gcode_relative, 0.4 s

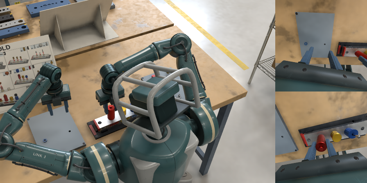R 324 35 97, 0 0 -100, 0 -100 0, 32. L 378 242 145, 1 0 -100, -19 -98 0, 50. Base. Camera -505 400 1138, 60 -36 -72, -48 -87 3

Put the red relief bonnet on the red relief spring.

T1 G91 G1 X-0.9 Y0.2 Z0.8 A0.1 B0.2 C-23.0 S0.1
